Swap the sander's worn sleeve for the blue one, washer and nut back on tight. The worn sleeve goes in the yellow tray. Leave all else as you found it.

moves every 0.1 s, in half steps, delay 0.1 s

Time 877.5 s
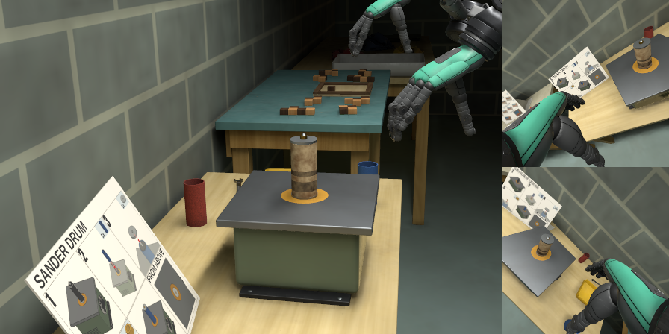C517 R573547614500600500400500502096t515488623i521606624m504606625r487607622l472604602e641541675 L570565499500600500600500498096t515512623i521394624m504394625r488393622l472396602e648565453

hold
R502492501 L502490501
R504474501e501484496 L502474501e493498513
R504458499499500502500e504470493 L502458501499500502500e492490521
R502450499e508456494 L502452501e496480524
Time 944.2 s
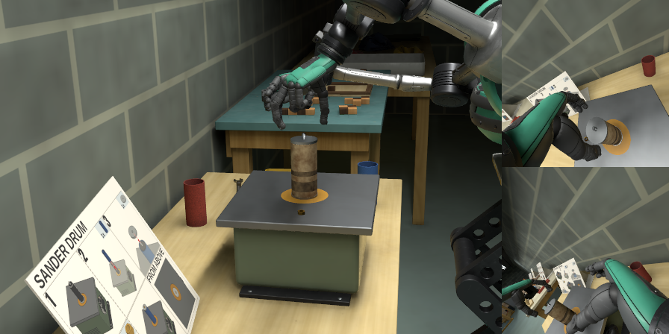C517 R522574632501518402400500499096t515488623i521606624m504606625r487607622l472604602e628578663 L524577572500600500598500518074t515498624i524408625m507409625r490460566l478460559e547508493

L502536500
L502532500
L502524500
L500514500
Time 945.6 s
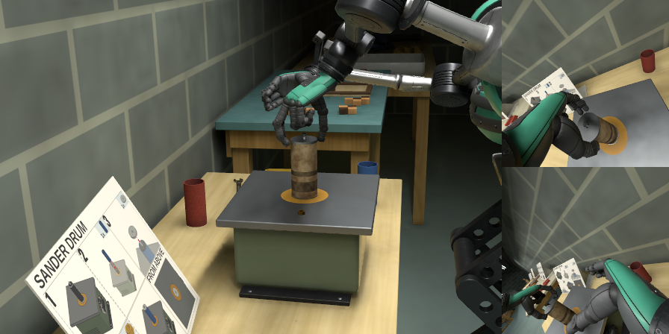C517 R522574632501517402400500499096t515488623i521606624m504606625r487607622l472604602e628578663 L524585572500600500598500518059t515490624i524416625m506416625r490460566l478460559e545511494

Lt500496500i500505500m500505500
Lt500496500i500505500m500505500
Lt500501500i500505500m500501500
Lt499500500i500501500
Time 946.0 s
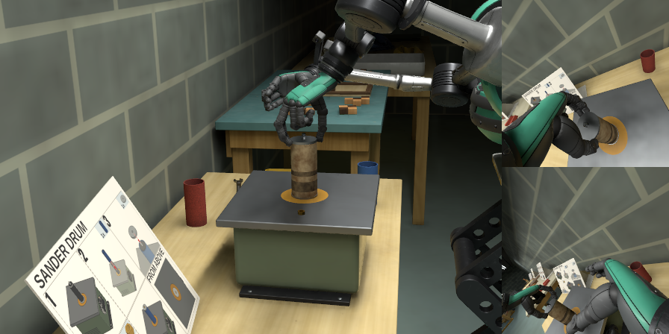C517 R522574632501517402400500499096t515488623i521606624m504606625r487607622l472604602e628578663 L524585572500600500598500518051t515487624i524422625m506421626r490460566l478460559e545511494

Lt500495500i500501500m500502499
Lt500489499i500502500m500505499r500500497l501500498
Lt501486499i499505500m500506499
L500496500t501488499i499505499r500500497l501500497
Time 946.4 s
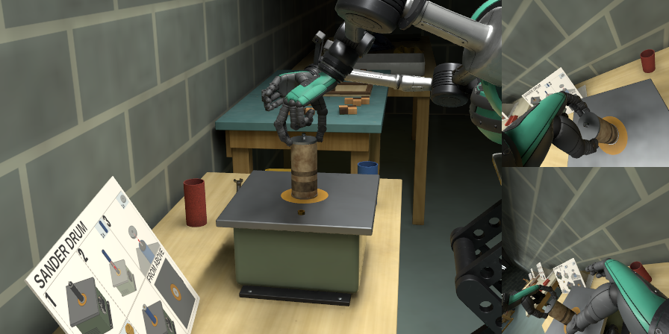C517 R522574632501517402400500499096t515488623i521606624m504606625r487607622l472604602e628578663 L524585572500600500598500518049t515486624i524423626m506422625r490460565l479460558e545511494

L500488500t501487499i499507499m500507499r500500497
L500480500r500500497l500500498
L500476500r500500497l500500498e508484498
L500470500r500500497l500500498
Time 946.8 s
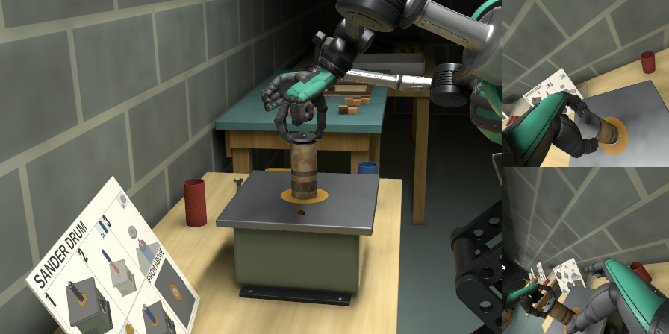C517 R522574632501517402400500499096t515488623i521606624m504606625r487607622l472604602e628578663 L524582572500600500598500518048t515486625i524424625m506422626r490460561l479460556e545511494

L500464498
L495458487t501487498r500499497l500499498
L485460465
L474464438
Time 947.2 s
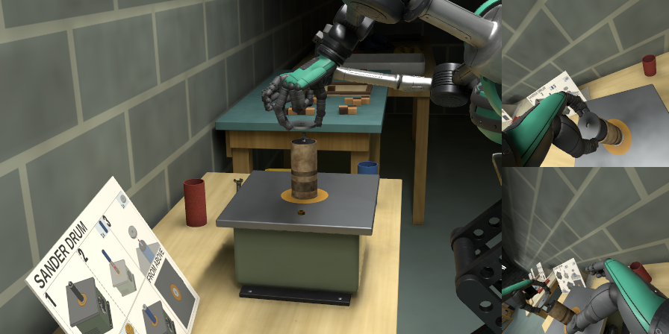C517 R522574632501517402400500499096t515488623i521606624m504606625r487607622l472604602e628578663 L523575570500600500598500518048t515486625i524424625m506422626r490460558l479460553e547508492

L466470414r499499499l500499498e515498412
L461476401e521502402
L462478396e527508401
L466480395r500498499e532516397
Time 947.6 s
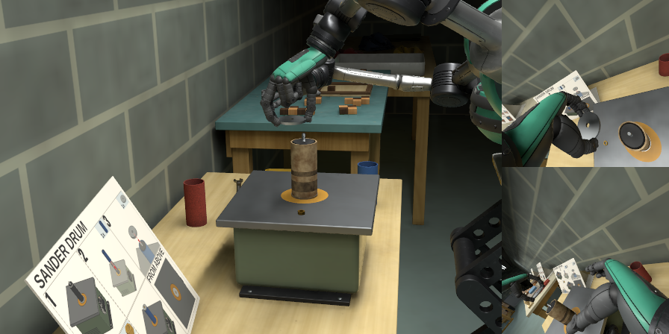C517 R522574632501517402400500499096t515488623i521606624m504606625r487607622l472604602e628578663 L516569553500600500598500518048t515486624i524424626m506422626r490459557l478459551e550507476

L473480393e539522400
L483482389e546526402
L493482388e554532402
L503484388e559544405
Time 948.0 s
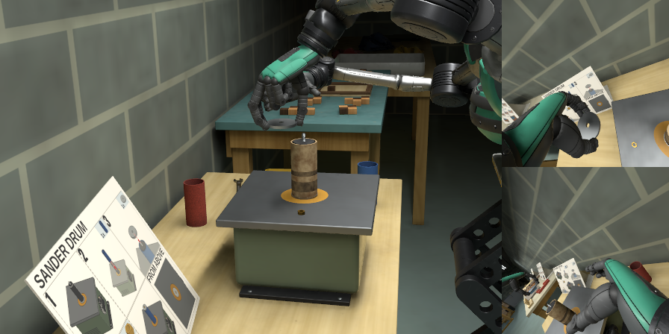C517 R522574632501517402400500499096t515488623i521606624m504606625r487607622l472604602e628579663 L511566531500600500598500518048t515486624i524424626m506422626r490457556l478458551e557511455

L512488390e564554410
L518488390e572558416
L522488391
L525488395
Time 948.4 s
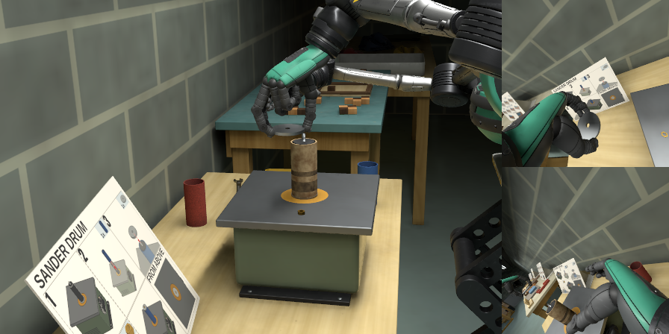C517 R522574632501517402400500499096t515488623i521606624m504606625r487607622l472604602e628578663 L513563509500600500598500518048t515486624i524424626m506422626r490457556l478459551e570522437

L523488403
L518492423
L512494448
L505496472
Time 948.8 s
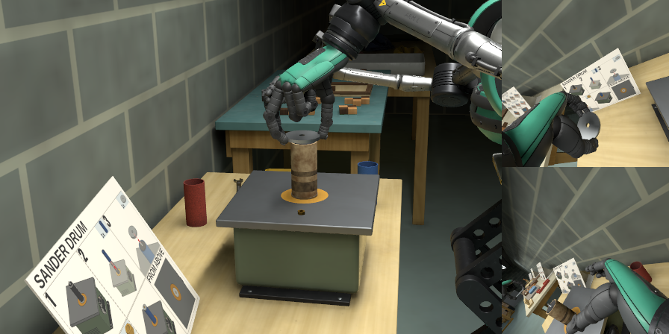C517 R523573632501518402400500499096t515488623i521606624m504606625r487607622l472604602e628578663 L517562491500600500598500518048t515486624i524424626m506422626r490457556l478459551e584536426

L503496489
hold
hold
hold
hold
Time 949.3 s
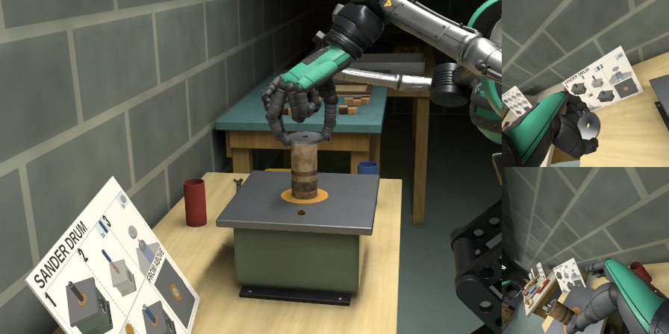C517 R522574632501517402400500499096t515488623i521606624m504606625r487607622l472604602e628578663 L518561488500600500598500518048t515486624i524424626m506422626r490457556l478459551e587539424

Ri501500500r500492501l500498501
Ri502500500m501500500r500462496l502480507
Rm502500500r502437471l505448498
Ri502500500r502445450l507438471
Rr502472451l505457452
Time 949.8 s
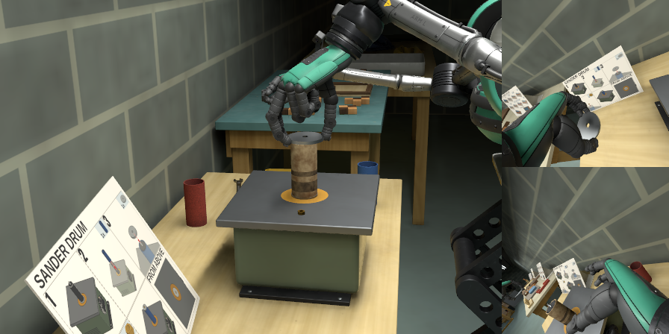C517 R522574632501517402400500499096t515488623i523605624m505606625r487568617l474581609e628578663 L518561488500600500598500518048t515486624i524424626m506422626r490457556l478459551e587539424

Rr501495472l502486460
Rl501499484
Rr500501497l501500498
R500502494t500505501i500491501m500494500r500500498l501500498
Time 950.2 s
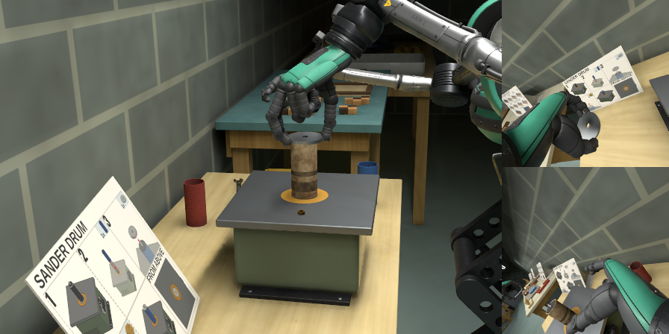C517 R522574632501518402400500499096t515488623i524605624m506606625r490540568l478539562e628578663 L518561488500600500598500518048t515486624i524424626m506422626r490457556l478459551e587539424

R501508481t500511501i500487501m500489500l500501497
R502518458t500508501i500493500m500488500
R502530434t500506500i500496500m500495500
R504538408t500503500i500499500
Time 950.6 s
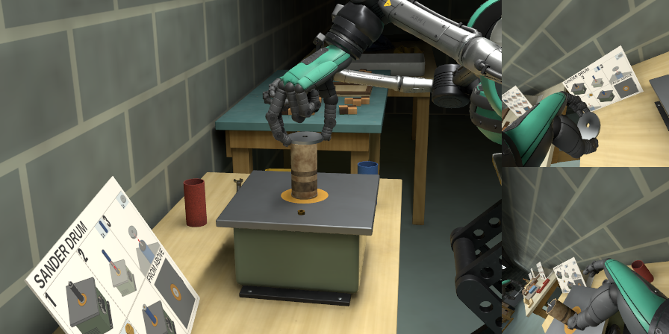C517 R523575628501518402400500499084t515497624i524594625m506597625r490540566l479539560e629580663 L518561488500600500598500518048t515486624i524424626m506422626r490457556l478459551e587539424

R505544396t500512501i500493501m500496500r500500499l500500499e513524486
R505546389t500503500i500498500m500498500r501500500l501500500e508524484
R505548389t500510501i500495501m500495500r500500499l500500499e503528481
R504544394t500497500i500502500m501500500r500500501l500500501e497528478
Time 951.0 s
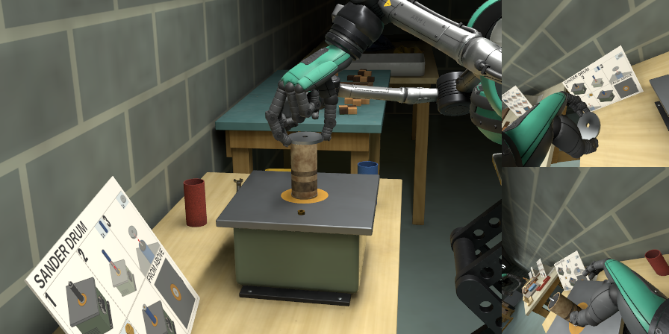C517 R523584609501518402400500499072t515505625i524590626m506593625r490540565l479539559e631585660 L518561488500600500598500518048t515486624i524424626m506422626r490457556l478459551e587539424

R503538404e493526479 L500500500
R502526417t500495499i500503499m500501500e491520482
R503520429e490516486
R502514435l500500499e489510488
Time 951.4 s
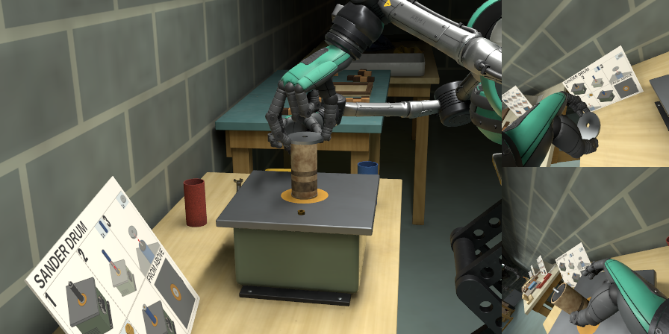C517 R523592589501517402400500499075t515502625i524592626m507592625r490540566l478539560e629590656 L518562488500600500598500518048t515486624i524424626m506422626r490457556l478459551e587539424

R503512437e487510489
R501508444e487508489
R501508454e489506490
R501504471e492502494
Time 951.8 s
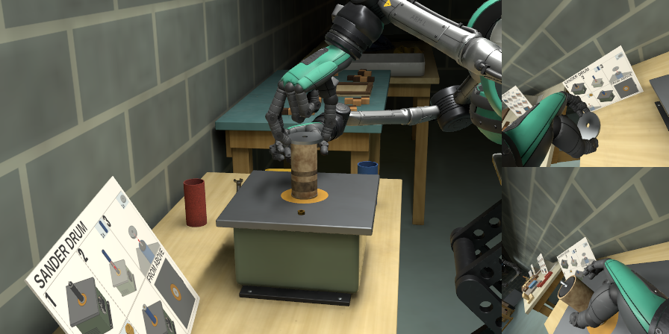C517 R524594576501517402400500499076t515502624i524592625m506592625r490540566l478539559e627592653 L518562488500600500598500518048t515486624i524424626m506422626r490457556l478459551e587539424

Re498502499
R501500498
hold
hold
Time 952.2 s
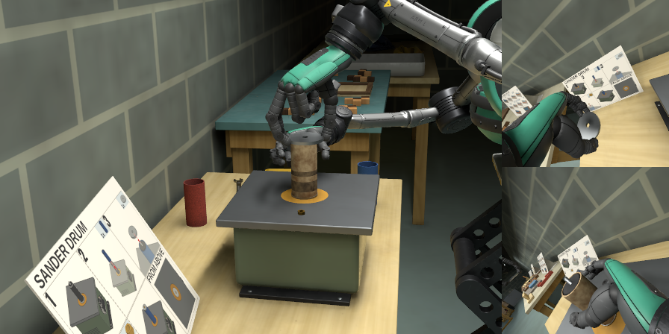C517 R524595572501517402400500499076t515502624i524592625m506592625r490540566l478539559e626593652 L518562488500600500598500518048t515486624i524424626m506422626r490457556l478459551e587539424

Rt500504500i500496500m500497500
R500500500t500506500i500494500m500495500
Rt500506500i500494500
Rt500506500i500494500m500495500
Rt500505500i500494500m500495500
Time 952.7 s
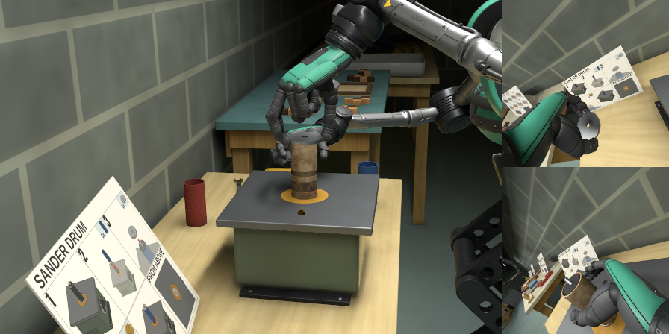C517 R524595572501517402400500499066t515507624i524587625m506588625r490540566l478539559e626593652 L518562488500600500598500518048t515486624i524424626m506422626r490457556l478459551e587539424

Rt500505500i500494500m500495500
Rt500505500i500495500m500495500
Rt500504500i500495500m500495500
Rt500504500i500495500m500495500
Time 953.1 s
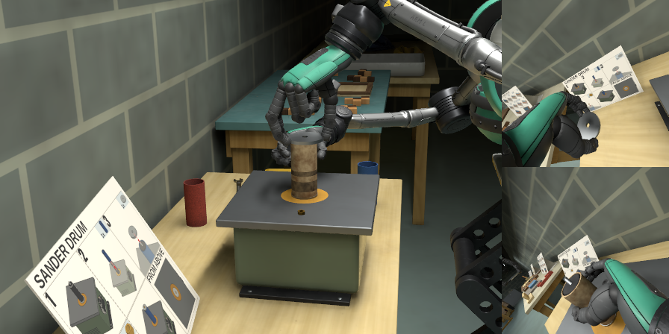C517 R524595572501517402400500499054t515512624i524580625m506583625r490540566l478539559e626593652 L518562488500600500598500518048t515486624i524424626m506422626r490457556l478459551e587539424

Rt500499500i500500501m500495500
Ri500501500m500495500
Rt500503500i500498500m500499500
Rt500510499i500496499m500498499r500500498l501500499
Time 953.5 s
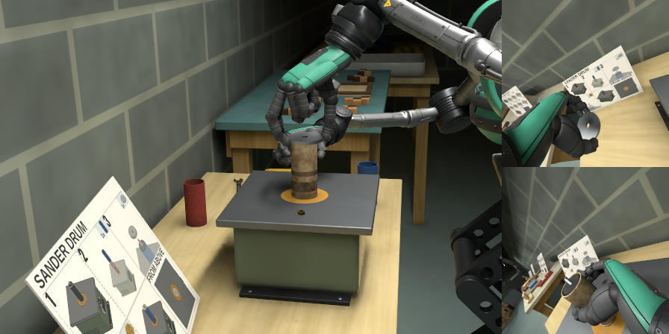C517 R524595572501517402400500499052t515512624i524579626m506578626r490540566l478539559e626593652 L518562488500600500598500518048t515486624i524424626m506422626r490457556l478459551e587539424

Rt501514499i499494499m500497499r500500497l501500497
R500498500m500495499 Lt500488499
R500488500t501512499i499493500m500494499r500500497
R500474500r500500497l501501498
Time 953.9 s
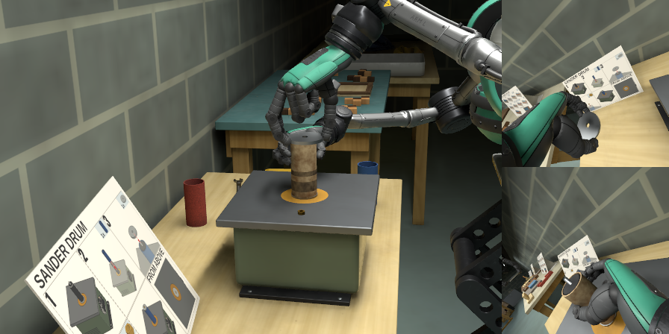C517 R524595572501517402400500499048t515515624i523578625m506578625r490540564l479539557e626593652 L518562488500600500598500518048t515486624i524424626m506422626r490457556l478459551e587539424

R500456500l501501498
R500442500i500493499r500500497l501501498
R500428502r500500497l500500498
R500418500
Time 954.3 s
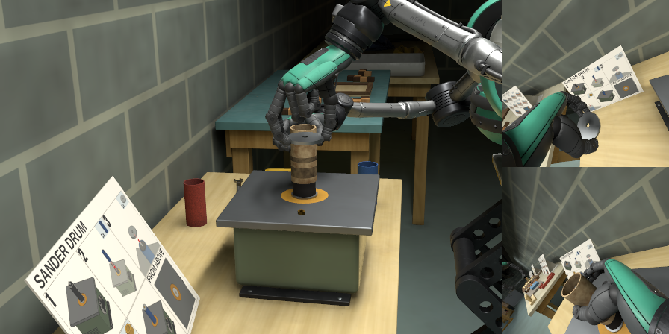C517 R524585572501517402400500499048t515514624i524577626m506577625r490540560l479540554e624589655 L518562488500600500598500518048t515486625i524424626m506422626r490457556l478459551e587539424

R500412500r500501497l500500498e482456525
R500412500e479454524
R500412502
R500418508502502501500i499494499r499501499l500501499
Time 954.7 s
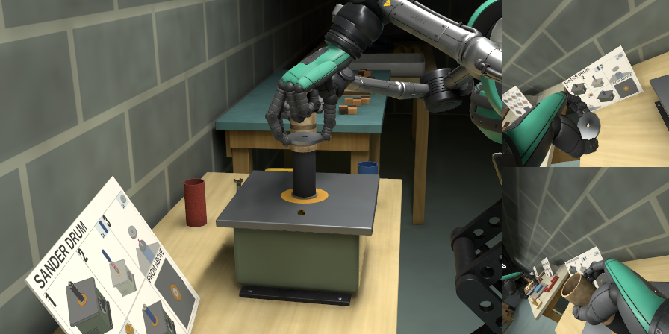C517 R524568572501517402400500499048t515514624i524577626m506577625r490541557l479540552e620581660 L518562488500600499598500518048t515486625i524424626m506422626r490457556l478459551e587539424

R499438535515502500500
R500464566529502499500
R499486587536502497500r500502499l500501499
R499496593538504497500
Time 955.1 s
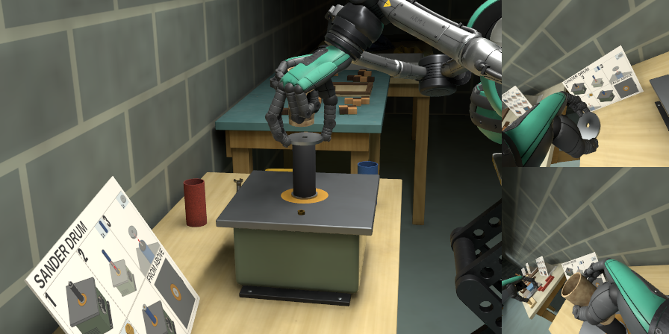C517 R524558581500530405400501500048t515514624i524577625m506577625r490541557l478541551e619572664 L518562488500600500598500518048t515486625i524424626m506422626r490457556l478459551e587539424

R499500595541504498500
R499502593543504498500
R498502591541502498500
R498504591540502496500
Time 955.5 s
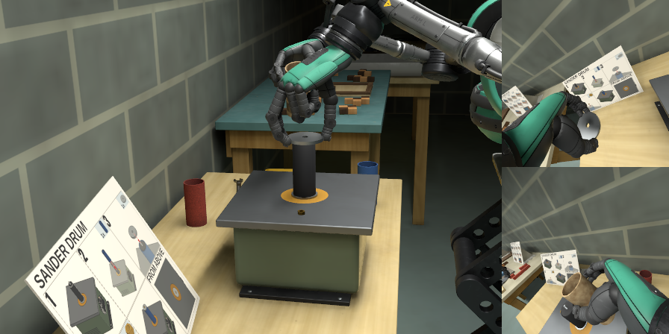C517 R523559600498555417400502504048t515514624i524577625m506577625r490543556l478542551e623563669 L518562488500600500598500518048t515486625i524424626m506422626r490457556l478459551e587539424

R499510593540504496500
R499520595541504498500
R499534595541502498500
R499546595540502496500
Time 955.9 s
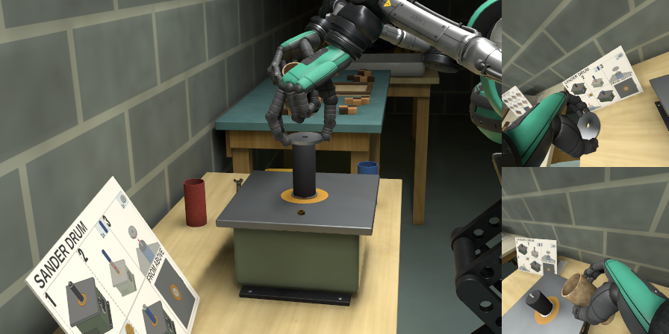C517 R523563620498576435400503507048t515514624i524577625m506577625r490543556l478542551e625558671 L518562488500600500598500518048t515486625i524424626m506422626r490457556l478459551e587539424

R499558593538504497500e516486506
R498566589536504497500e518488506
R499568589534502498500
R499570587534502498500
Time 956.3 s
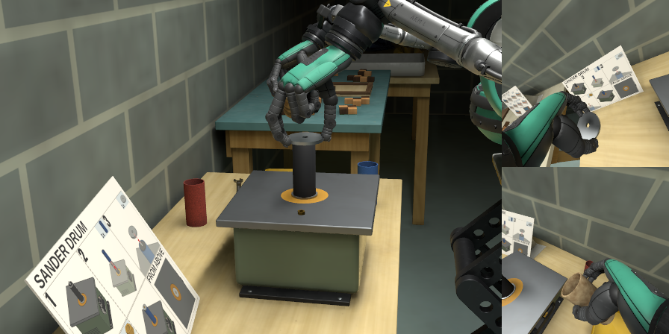C517 R523578642499591459401503510048t515514624i524577625m506577625r490543556l478542551e629555672 L518562488500600500598500518048t515486625i524424626m506422626r490457556l478459551e587539424

R499570589534504498500
R499572587534504498500
R499572587534502498500
R499574585534502498500
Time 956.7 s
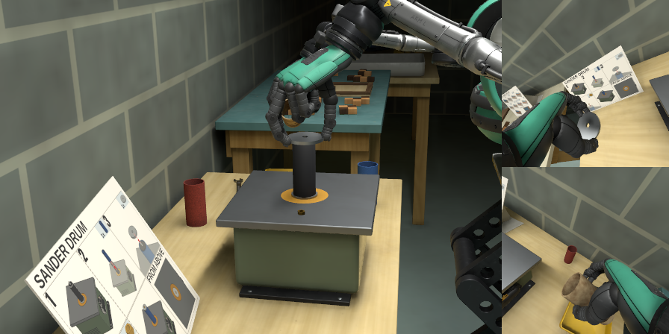C517 R522591658500598479401503512048t515514624i524577625m506577625r490543556l478542551e630556672 L518562488500600500598500518048t515486625i524424626m506422626r490457556l478459551e587539424

R497578579535502500500
R499588568533504500500
R498600550529502499500
R500608533524502498500
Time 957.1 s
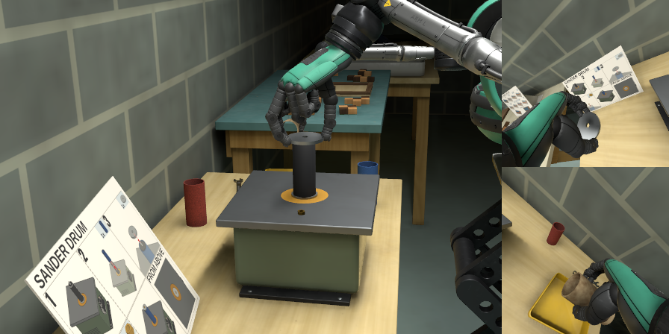C517 R522607674501600501401501515048t515514624i524577625m506577625r490543556l478542551e631558672 L518562488500600500598500518048t515486625i524424626m506422626r490457556l478459551e587539424

R500614515520502499500t500512498i500494499
R500614502516502500500
R499600496511502501500e487530489
R499582496508500500500
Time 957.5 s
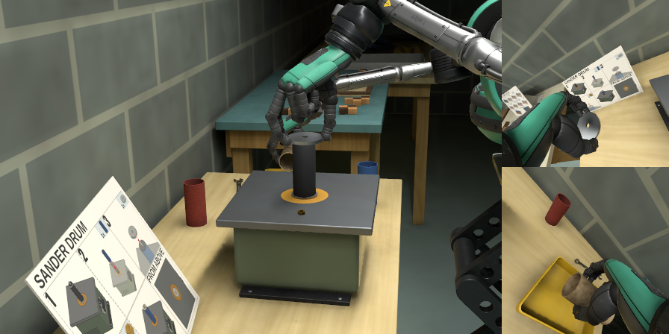C517 R522630678503599514401501516048t515514624i524577625m506577625r490543556l478542551e629565669 L518562488500600500598500518048t515486625i524424626m506422626r490457556l478459551e587539424

R500560498
R499550496502500501500
R500542498
R501542498
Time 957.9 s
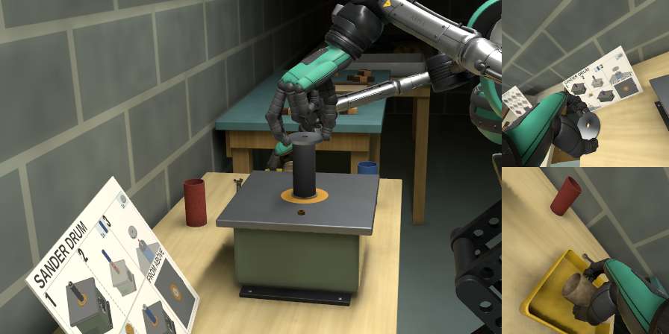C517 R522642678502599517401500516048t515514624i524577625m506577625r490543556l478542551e626570667 L518562488500600500598500518048t515486625i524424626m506422626r490457556l478459551e587539424

R502536500
R500530500
R500518500
hold
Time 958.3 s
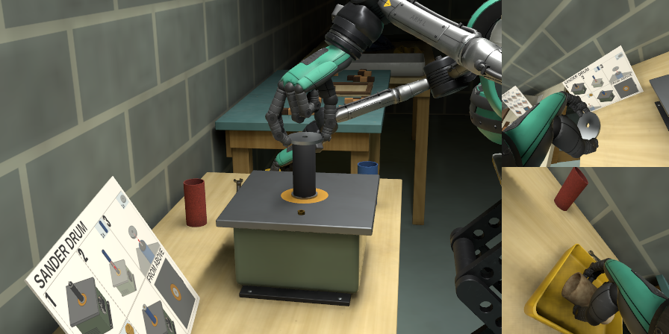C517 R522649678502599517401500516048t515514624i524577625m506577625r490543556l478542551e625573666 L518562488500600500598500518048t515486625i524424626m506422626r490457556l478459551e587539424

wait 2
Rt501509500i499496500m500496499
Rt500503500i500499500m500499500
Rt500499500i500501500m500501500
Rt500499500i500501500m500501500
Rt500498500i500502500m500502500
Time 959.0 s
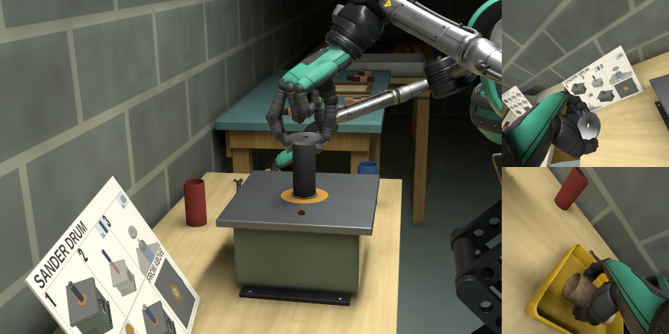C517 R522649677502598517401499516050t514513624i524578625m506578626r490543556l478542551e625573666 L518562488500600500598500518048t515486625i524424626m506422626r490457556l478459551e587539424

Rt500498500i500502500m500502500
Rt500495500i500506500m500507500r500499501l500499501
Rt501490500i500511500m500511500r500500503
Rt501490500i500511500m500511500r500499504l501498505
